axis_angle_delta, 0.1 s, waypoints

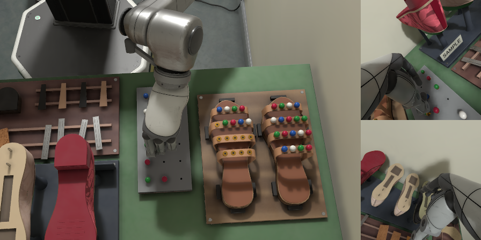R 631 55 301, 0 0 -100, 100 0 0, 104, tips 9 -10 133, 25 112 135, 7 113 135, -11 113 131. L 593 405 42, 7 0 -100, -99 12 -7, 7, tips 17 -34 123, 18 -68 124, 6 -47 80, -11 -43 71. Base. Camera 862 483 839, -37 -5 -93, -9 100 -2

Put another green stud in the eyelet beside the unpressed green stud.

right position: 0.0 0.0 0.0; rotation: 0.73 -0.68 0.07 0.1
left position: 0.6 -2.3 -1.0; rotation: 0.03 -1.00 -0.02 0.5; gripper: 0.7; thumb: 0.0 0.0 0.0; index: 0.0 0.1 0.0; middle: 0.0 0.0 0.0; ring: 0.0 0.0 0.0
base: 0.0 0.0 0.0
